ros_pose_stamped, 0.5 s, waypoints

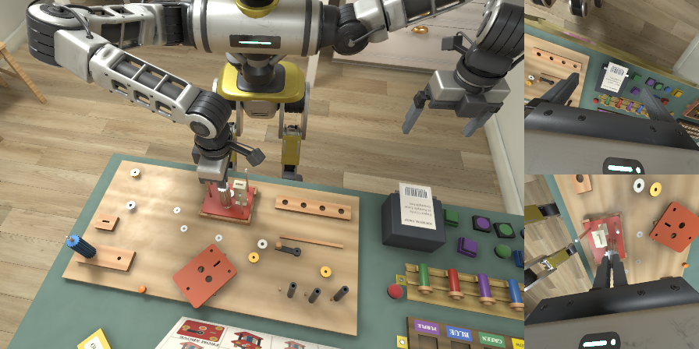R 406 -54 152, 0 0 -100, 100 -9 0, 7. L 329 379 271, 0 0 -100, 0 100 0, 110. Base. Camera 758 60 742, -53 -4 -84, -7 100 0
right_pose: {position: {x: 0.4063, y: -0.0536, z: 0.1518}, orientation: {x: 0.738, y: 0.675, z: 0.000, w: 0.003}}
right_gripper: {position: 0.0068}
left_pose: {position: {x: 0.3294, y: 0.3789, z: 0.2712}, orientation: {x: 0.000, y: 1.000, z: 0.000, w: 0.000}}
left_gripper: {position: 0.1100}
base: {forward: 0.0000, left: 0.0000, turn_left: 0.000}

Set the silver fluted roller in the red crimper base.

right_pose: {position: {x: 0.4065, y: -0.0535, z: 0.1472}, orientation: {x: 0.738, y: 0.675, z: 0.000, w: 0.004}}
right_gripper: {position: 0.0218}
left_pose: {position: {x: 0.3293, y: 0.3789, z: 0.2712}, orientation: {x: 0.000, y: 1.000, z: 0.000, w: 0.000}}
base: {forward: -0.0001, left: 0.0000, turn_left: 0.000}
